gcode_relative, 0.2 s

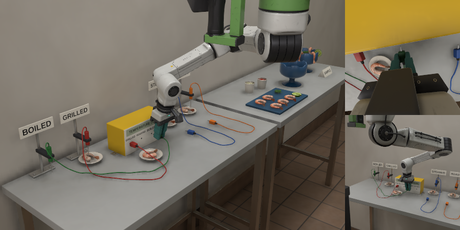R 791 -9 53, 26 -3 -97, -11 -99 0, 17. Base. Camera -81 1162 759, 52 -76 -39, -83 -57 -1

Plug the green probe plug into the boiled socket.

G91 G1 X7.1 Y-1.3 Z0.1 A0.0 B0.0 C0.0 S0.0
